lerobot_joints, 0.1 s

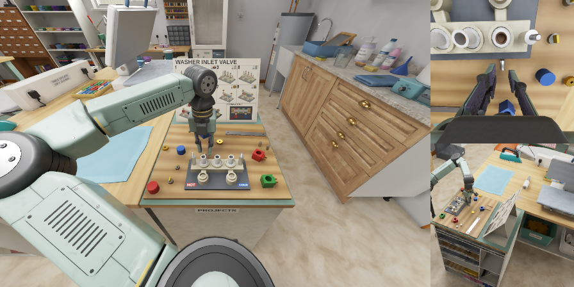R joints -69 110 73 117 64 95 -50, 624 38 54, 0 0 -100, 3 100 0, 25. Torso joints 560. Base. Head 0 43. Camera 239 0 435, 73 0 -68, 0 -100 0
{"j1.pos": -68.8, "j2.pos": 110.1, "j3.pos": 73.0, "j4.pos": 116.6, "j5.pos": 64.4, "j6.pos": 95.2, "j7.pos": -50.1, "grip.pos": 21, "t1.pos": 559.8, "forward.pos": 0.0, "left.pos": 0.0, "turn_left.pos": 0.0, "pan.pos": -0.1, "tilt.pos": 43.0}

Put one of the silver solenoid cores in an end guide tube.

{"j1.pos": -68.8, "j2.pos": 110.0, "j3.pos": 73.2, "j4.pos": 116.7, "j5.pos": 64.6, "j6.pos": 95.1, "j7.pos": -50.1, "grip.pos": 21, "t1.pos": 559.8, "forward.pos": 0.0, "left.pos": 0.1, "turn_left.pos": 0.0, "pan.pos": -0.2, "tilt.pos": 43.0}
